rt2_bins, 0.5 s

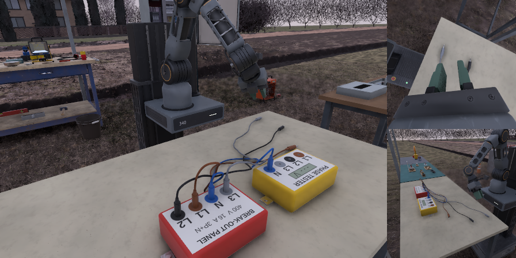R 409 166 989, -11 63 -77, 84 47 27, 27. Base. Camera 995 -531 1231, -76 50 -40, 56 83 -3

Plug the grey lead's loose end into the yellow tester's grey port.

0 102 165 82 156 178 87 183 128 128 128
